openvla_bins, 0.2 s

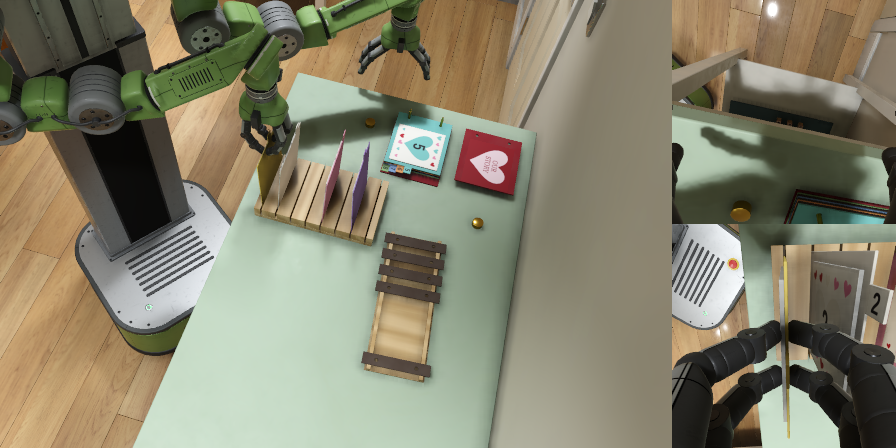R -142 -170 1332, -2 53 85, 96 24 -13, 0, tips 18 -6 146, 18 8 145, -18 8 146, -18 -7 146. L 147 -392 1611, -6 50 87, 100 9 2, 126, tips 18 83 141, 18 -83 141, -18 -83 141, -18 83 141. Base. Camera 1219, 6 -52 -85

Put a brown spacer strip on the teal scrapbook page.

128 125 123 128 128 128 1 128 128 128 128 128 128 128 128 128 128 128 128 133 138 115 125 115 116 255 128 128 128 128 128 128 128 128 128 128 128 128 128 128 128
